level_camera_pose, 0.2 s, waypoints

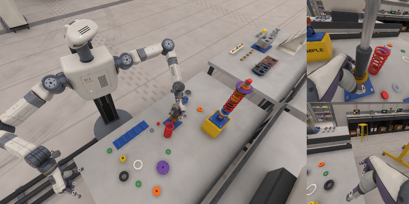R -336 791 100, 59 80 11, 19 0 -98, 72, tips 15 -12 123, 15 106 124, 6 43 74, -10 40 66, -21 39 60. L 180 893 540, -46 77 -45, -69 0 72, 46, tips 15 -5 125, 15 -88 125, 6 -43 74, -10 -41 66, -21 -39 60. Base. Camera 987, 2 80 60, 100 -3 0
R416698275559580511519500402072t500500500i500500500m500500500r500500500l500500500 L545723385454577455431500572046t500500500i500500500m500500500r500500500l500500500 B500500500

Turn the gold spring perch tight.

R416698275559580511519500402071m500500499l501500501 L545724385460577450422500563047
